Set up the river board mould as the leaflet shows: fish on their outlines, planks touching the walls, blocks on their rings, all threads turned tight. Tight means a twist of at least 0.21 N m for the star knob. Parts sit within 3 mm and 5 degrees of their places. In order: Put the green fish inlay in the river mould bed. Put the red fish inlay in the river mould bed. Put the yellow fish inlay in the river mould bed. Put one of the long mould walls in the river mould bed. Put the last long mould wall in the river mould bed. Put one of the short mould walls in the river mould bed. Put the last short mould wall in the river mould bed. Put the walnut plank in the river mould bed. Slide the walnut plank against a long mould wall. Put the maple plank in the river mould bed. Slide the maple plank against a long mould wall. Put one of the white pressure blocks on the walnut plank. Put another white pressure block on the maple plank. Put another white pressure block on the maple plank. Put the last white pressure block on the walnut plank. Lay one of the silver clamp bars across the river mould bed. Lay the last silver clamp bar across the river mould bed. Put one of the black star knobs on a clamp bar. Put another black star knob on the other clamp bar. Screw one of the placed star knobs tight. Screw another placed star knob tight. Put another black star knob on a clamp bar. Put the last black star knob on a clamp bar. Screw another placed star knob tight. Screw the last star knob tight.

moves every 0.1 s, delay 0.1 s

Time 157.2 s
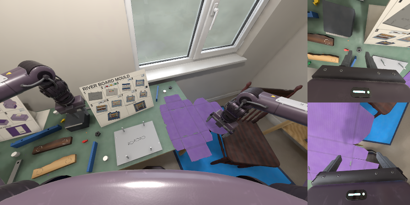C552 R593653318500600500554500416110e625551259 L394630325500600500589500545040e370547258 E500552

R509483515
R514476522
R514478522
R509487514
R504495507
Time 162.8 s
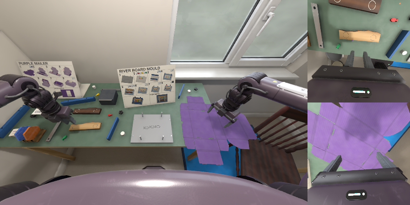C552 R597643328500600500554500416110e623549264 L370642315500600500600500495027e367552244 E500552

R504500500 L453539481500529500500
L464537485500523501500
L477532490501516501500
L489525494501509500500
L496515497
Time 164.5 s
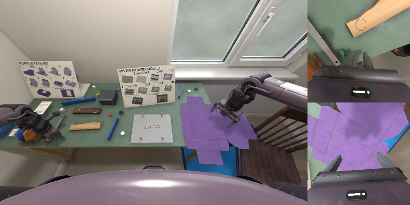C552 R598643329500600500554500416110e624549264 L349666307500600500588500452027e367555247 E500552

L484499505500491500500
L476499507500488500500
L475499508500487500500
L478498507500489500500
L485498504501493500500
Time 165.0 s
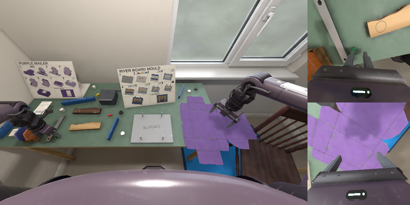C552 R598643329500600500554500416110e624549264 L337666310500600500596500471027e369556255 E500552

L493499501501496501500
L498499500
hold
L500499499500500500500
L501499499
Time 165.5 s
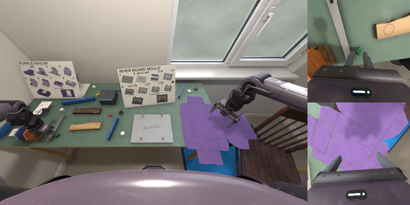C552 R598643329500600500554500416110e624549264 L335666311500600500597501474027e369557256 E500552

hold
hold
hold
L501498499
hold
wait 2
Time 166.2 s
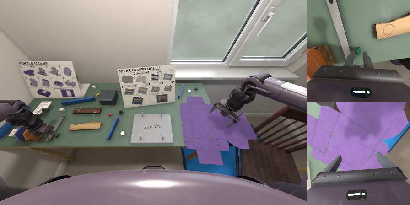C552 R598643329500600500554500416110e624549264 L335665311500600500597500474027e369557256 E500552

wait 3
L501505499
L501511498
L501514498
L501514499500501500500
L500510499
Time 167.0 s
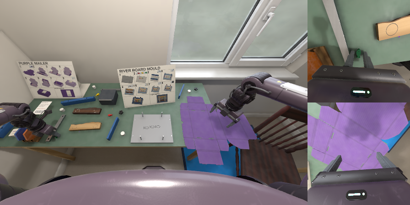C552 R598643329500600500554500416110e624549264 L335671311500600500597500474027e371559259 E500552

L501505499
hold
hold
hold
L500499499500500500485
hold
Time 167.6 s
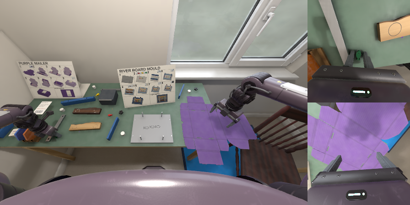C552 R598643328500600500554500416110e624549264 L335673311500600500596500474027e371560260 E500552

hold
hold
hold
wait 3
L501494499
L502488499
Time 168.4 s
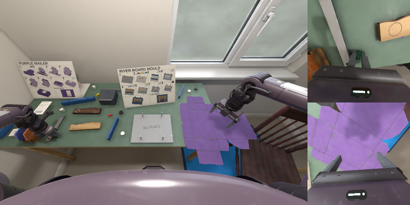C552 R598643328500600500554500416110e624549264 L335673311500600500596500473015e371560259 E500552

L507477500500501500500
L516468501500503500500
L531469502500506500500
L545477503500510500500
L555488504500512500500
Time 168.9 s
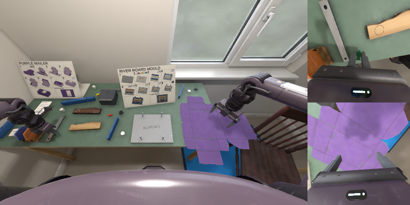C552 R598643329500600500554500416110e624549264 L345660312500600500594500467015e368554249 E500552

L560495505499513499500
L562499505499513499500
L562500505500513500500e502497511
L562500504500514500500e503498517
L562499505500514499500e505498522
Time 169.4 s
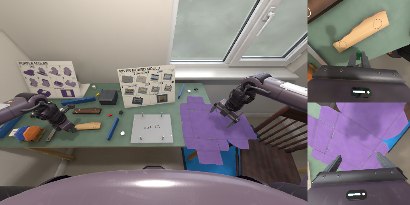C552 R598644329500600500554500416110e623549264 L378658315499600500583500445015e368554252 E500552

L562499505500513499500e507498527
L562499505500513500500
L561499504500513500500
L561499504500513499500
L561499505500513499500
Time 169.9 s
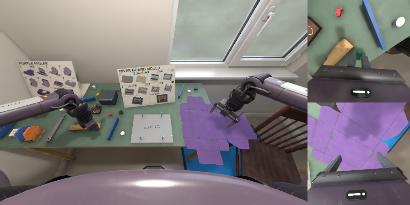C552 R598643328500600500554500416110e623549264 L412658318500600500567500425015e374553268 E500552

L562500505500514500500
L561499504500514500500e532501544
L561499504500513499500
L560499505501513499500
L560500504500513500500
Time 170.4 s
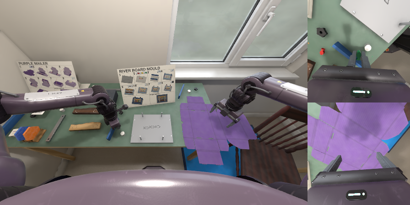C552 R598643328500600500554500416110e623549263 L446658322500600500545500411015e391555291 E500552

L561499505500513500500
L561499505500514499500
L561499505500514499500
L560499504501513500500e557501522
L557499504501512500500
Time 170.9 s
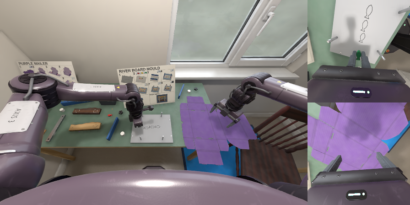C552 R598643328500600500554500416110e623549263 L479658325500600499521499402015e419557306 E500552

L553499504500512499500
L543502503500510499500
L530505502501507500500
L517507500501504500500
L508506500500502499500
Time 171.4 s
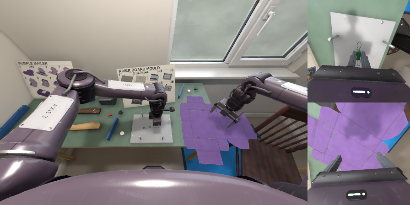C552 R598643328500600500554500416110e623549263 L503659327499600500503500400015e439559309 E500552

L502503500
hold
hold
hold
hold
L499500499
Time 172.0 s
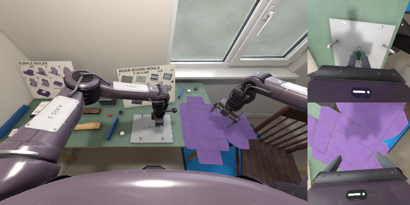C552 R598643328500600500554500416110e623549263 L504660327500600500502500400015e440560309 E500552

L497500499
hold
hold
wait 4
L499505499500501500500
L499510498501502500500
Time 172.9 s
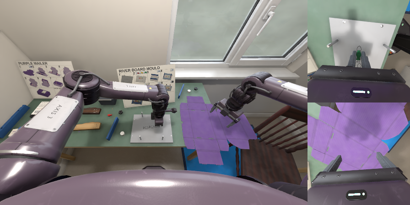C552 R598643328500600500554500416110e623549263 L504661327500600500501500400015e439560309 E500552

L499514498501502500500
L499515498500502500500
L499512499
L499509499
L499505499
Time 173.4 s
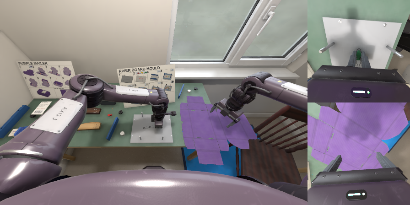C552 R598643328500600500554500416110e623549263 L504668327500600500499500400015e441564309 E500552

L499502500
hold
L499500499
hold
hold
L499499499500500500509
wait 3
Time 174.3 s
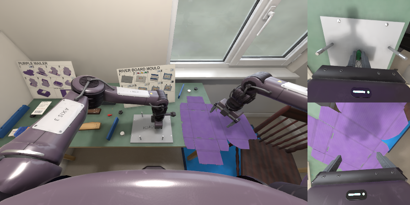C552 R598643328500600500554500416110e623549263 L504669327500600500499500400015e441564309 E500552

hold
hold
hold
hold
L499495499
L498490499500500500503
